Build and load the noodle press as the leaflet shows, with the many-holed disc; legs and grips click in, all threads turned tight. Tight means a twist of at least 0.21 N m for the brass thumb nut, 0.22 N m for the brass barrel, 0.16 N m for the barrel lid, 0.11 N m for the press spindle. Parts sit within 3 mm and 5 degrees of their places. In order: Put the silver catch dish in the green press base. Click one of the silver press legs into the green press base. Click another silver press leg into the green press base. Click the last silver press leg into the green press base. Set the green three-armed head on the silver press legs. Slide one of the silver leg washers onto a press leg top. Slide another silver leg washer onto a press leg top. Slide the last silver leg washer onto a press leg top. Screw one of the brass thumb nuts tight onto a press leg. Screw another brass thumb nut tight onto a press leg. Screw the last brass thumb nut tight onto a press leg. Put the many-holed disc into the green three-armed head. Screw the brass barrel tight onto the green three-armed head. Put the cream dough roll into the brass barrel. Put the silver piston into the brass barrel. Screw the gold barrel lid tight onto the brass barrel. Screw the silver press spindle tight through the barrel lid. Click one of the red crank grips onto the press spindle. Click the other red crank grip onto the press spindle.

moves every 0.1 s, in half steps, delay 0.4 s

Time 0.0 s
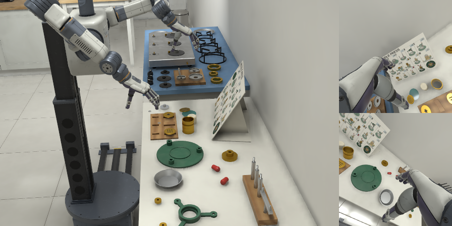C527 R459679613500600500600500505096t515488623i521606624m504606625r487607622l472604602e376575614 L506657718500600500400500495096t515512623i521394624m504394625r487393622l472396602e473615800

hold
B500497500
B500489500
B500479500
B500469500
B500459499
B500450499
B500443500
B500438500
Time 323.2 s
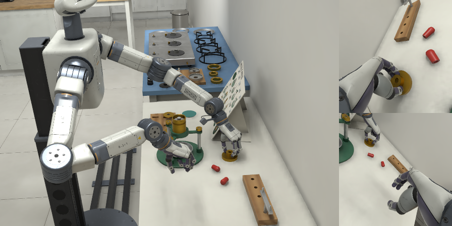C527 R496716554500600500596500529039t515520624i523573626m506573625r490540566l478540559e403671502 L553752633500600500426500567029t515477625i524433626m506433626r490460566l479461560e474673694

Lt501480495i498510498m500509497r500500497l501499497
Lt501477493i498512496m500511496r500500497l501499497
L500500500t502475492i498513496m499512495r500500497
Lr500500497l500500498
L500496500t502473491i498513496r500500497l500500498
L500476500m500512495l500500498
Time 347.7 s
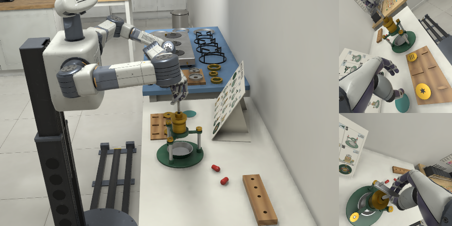C527 R497684641500600500589500454010t515533624i524558625m506558625r490543556l478542551e487625571 L490717728500600500469500595046t515483624i524423626m507423625r490460566l478461560e413641775

R500508500
hold
R500498500
hold
hold
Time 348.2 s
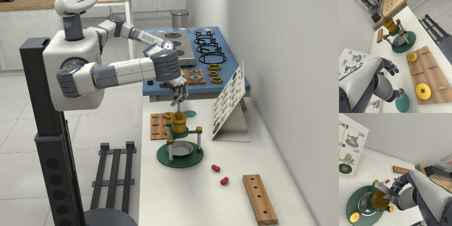C527 R497686641500600500589500454010t515533624i524558625m507558625r490543556l478542551e487622573 L490716728500600500469500595046t515483624i524423626m507423625r490460566l478461560e413641775

hold
hold
hold
R502500502t505527489m498488495
Rt502513496i499494498m499494498
Rt500499500i500501500m501500500
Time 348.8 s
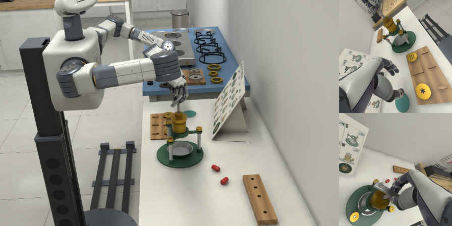C527 R496687641500600500589500454011t515533624i524558625m507559625r490543556l478542551e487622572 L490716728500600500469500595046t515483624i524423626m507423625r490460566l478461559e413641775

Rt500498500i500502500m501502500
R502500502t500496500i500504500m501504500
R502492502t500497500i500504500m500504500
R500482500t501501500i500496500m498495500r500497510l501497509
R502476498t501512498i499494499m498493498r500497509l501497508e496480496
R506478497t503523493i498489496m498488495r500499505l501498504e494472497
R519488490t500504500i500498500m500498500r500500503l500500503e491464491
R530496485t499498502
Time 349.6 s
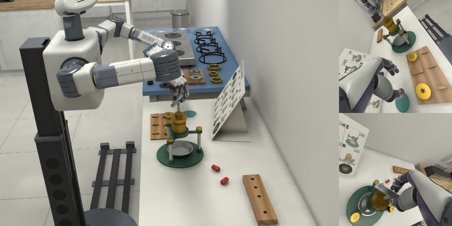C527 R497686641500600500589500454019t514528624i524562625m508563626r490543556l478542551e487622573 L490716728500600500469500595046t515483624i524423626m507423625r490460566l478461559e413641775

R536506480t499494503l500500502
R533516475t501505499i499498499m500497499r500501500l500500499
R515524473t501500500i499500500m499500500r500500501l501500500
R491524473t500500501i500500501m500501500l500500501
R466516476i501501501r500500501l500500501
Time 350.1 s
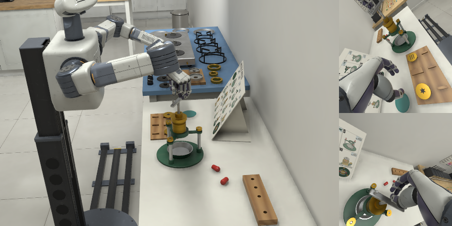C527 R501682639500600500589500454003t515538624i524556625m506555625r490540566l479539560e485615570 L490716728500600500469500595046t515483624i524423626m507423625r490460566l478461560e413641775

R450508481
R436502499e498482516
R427502525t499498500e499462552
R442502554e502472579
R468500575e505496583
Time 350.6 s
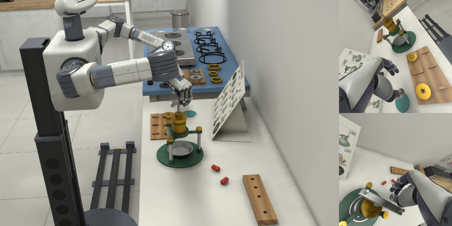C527 R500687632500600501589500454003t515538625i524556626m506556625r490540567l479539560e485618564 L490716728500600500469500595046t515483624i524423626m507423625r490460566l478461560e413641775

R508500579
R541502571
R564502541
R579502510
R573502471m500503502
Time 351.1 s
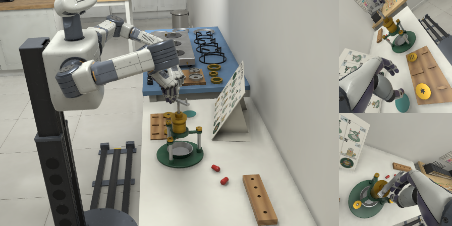C527 R487687641500600500589500454004t515538624i524557626m507556625r490540566l479539560e485614577 L490716728500600500469500595046t515483624i524423626m507423625r490460566l478461560e413641775

R558502444e498492439
R526502426
R494500421
R459500435
R434502459m500499500
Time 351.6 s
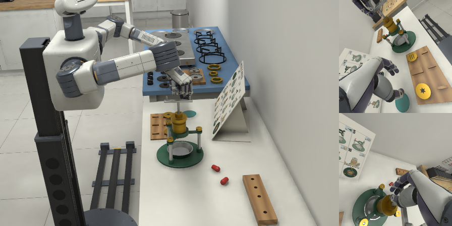C527 R504688647499600500589501454004t515537625i524556626m506556625r490540566l479539560e486616581 L490716728500600500469500595046t515483624i524423626m507423625r490460566l478461560e413641775

R424502494m500499499e499490510
R427500527e505494545
R448502557e509502571
R474504576
R512502578
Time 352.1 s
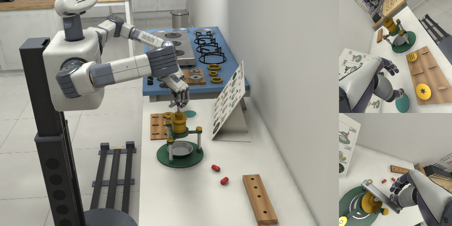C527 R498688632500600501589500454004t515538624i524556626m506556626r490540566l479539560e484615565 L490716728500600500469500595046t515483624i524423626m507423625r490460566l478461560e413641775

R543500567
R568502537
R580502504
R574502468m500504502e500498460
R555502439e498492438
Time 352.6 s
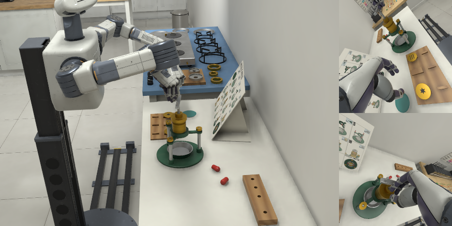C527 R489688648500600500589500454003t515538624i524556626m506554624r490540566l479539560e486615582 L490716728500600500469500595046t515483624i524423626m507423625r490460566l478461559e413641775

R520500426m500501501e496492425
R486502422e492492425
R452502439
R432502463t499500500
R424500500m500500499
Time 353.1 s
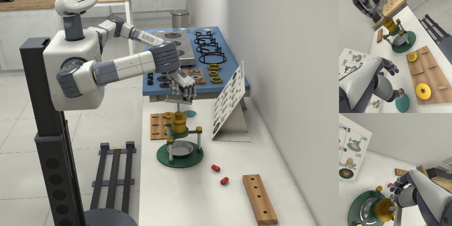C527 R506689643499600500589500454004t515538624i524556626m506556626r490540566l479539560e486616577 L490716728500600500469500595046t515483624i524423626m507423625r490460566l478461559e413641775

R428500533
R451502563e508500577
R482502579
R518502576
R548502563
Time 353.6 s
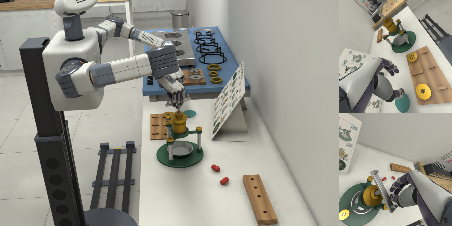C527 R491689633500600501589500454003t515539624i524556626m506556625r490540566l479539560e485615567 L490716728500600500469500595046t515483624i524423626m507423625r490460566l478461559e413641775

R569502531
R579502498
R570502461m500502502e501498454
R551502435e497488433
R514500423
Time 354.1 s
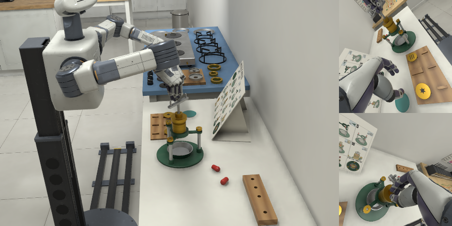C527 R492689650500600500589500454002t515538624i524556626m506554624r490540566l479539560e486616585 L490716728500600500469500595046t515483624i524423626m507423625r490460566l478461560e413641775

R480500425
R448502442
R429502466m500500499
R423502504t498499500
R434502539e506496559
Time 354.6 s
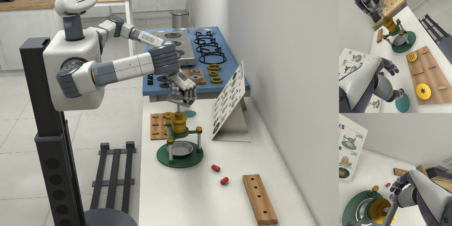C527 R505690638500600500589501454003t515538624i524556626m506556626r490540566l479539560e486616572 L490716728500600500469500595046t515483624i524423626m507423625r490460566l478461560e413641775

R457502568
R485500581
R522502577
R554502558
R574502526
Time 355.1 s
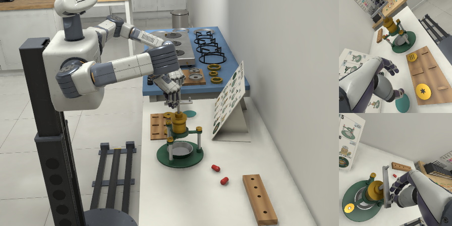C527 R488690637500600501589500454003t515539624i524556626m506556625r490540566l479539560e485615571 L490716728500600500469500595046t515483624i524423626m507423625r490460566l478461559e413641775

R579502492
R567502457m501503502
R547502435
R517502435m500501501
R497500449
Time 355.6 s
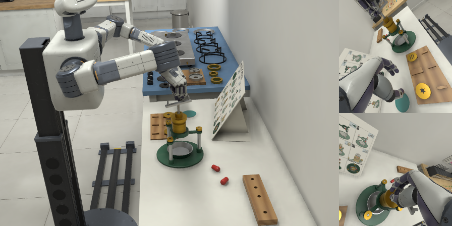C527 R499690651500600500589500454003t515538624i524556626m506554624r490540566l479539560e486618585 L490716729500600500469500595046t515483624i524423626m507423625r490460566l478461560e413641775

R493500473
hold
Rm500499499
hold
hold
